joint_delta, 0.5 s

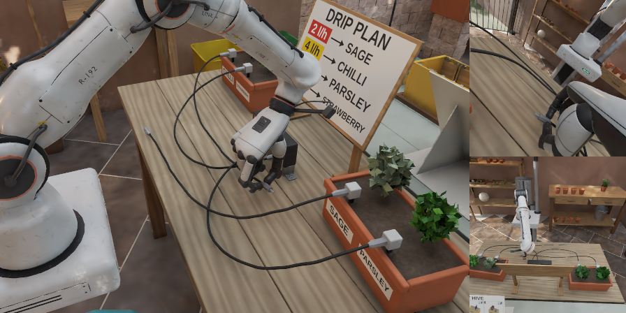R joints -15 50 80 -38 106 149, 555 85 36, 1 -8 -100, -97 -25 1, 0, tips 24 50 154, 26 80 156, 9 64 89, -14 60 80, -31 60 73. Torso joints 518. Base. Camera 210 -583 683, 30 75 -59, 93 -38 0

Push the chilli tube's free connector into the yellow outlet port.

R377523450319628305499t501509496i501491496m500500500r500500500l501500500 B500500500
